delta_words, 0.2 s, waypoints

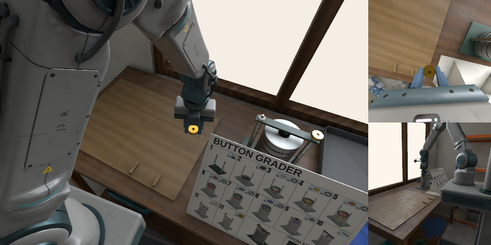R 37 546 410, 0 100 0, 99 0 -12, 30. Base. Camera 753, 1 78 63, 100 -2 0

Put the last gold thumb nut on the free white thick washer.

R right 20 up 24 away 3 ccw 10 close 30 B500500500
